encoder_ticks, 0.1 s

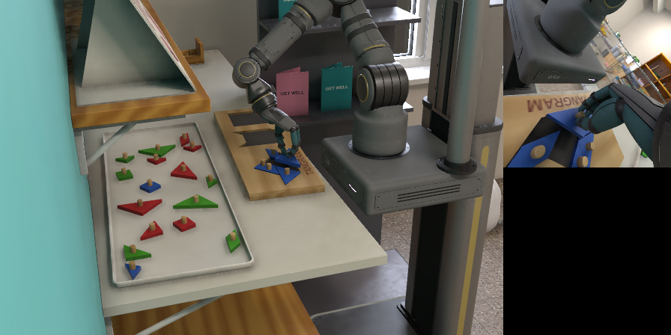R joints 91 45 76 125 -14 74 -123, 283 -42 55, -3 6 -100, -54 84 7, 6, tips 13 29 104, 20 50 105, 6 46 105. Torso joints 510. Base. Camera 749 1346 736, -23 -87 -44, -96 27 -3
3080,2561,2910,3470,1889,2890,651,6,13,29,104,20,50,105,6,46,105,510,0,0,2048

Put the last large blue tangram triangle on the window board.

3061,2574,2884,3470,1874,2871,652,4,13,30,104,19,49,105,6,46,106,510,0,0,2048
